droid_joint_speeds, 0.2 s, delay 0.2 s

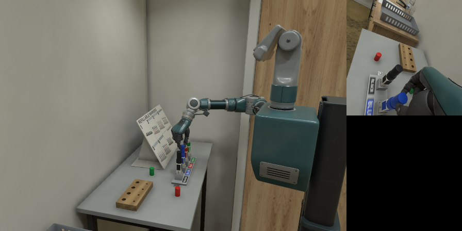R joints 78 67 -80 98 114 -65 -49, 503 -219 151, -3 1 -100, 26 97 0, 8, tips 16 31 123, 16 62 125, 6 45 63, -10 43 56, -22 41 51. Torso joints 677. Base. Camera 1 799 617, 46 -85 -26, -88 -48 1

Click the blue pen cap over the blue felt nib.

[-0.02, -0.01, 0.00, -0.02, 0.00, 0.01, -0.02, 1.00, 0.000, 0.000, 0.000, 0.000, 0.000, 0.000, 0.000, 0.000, 0.000, 0.000, 0.000, 0.000, 0.000, 0.000, 0.000, -0.001, 0.000, 0.000, 0.00]
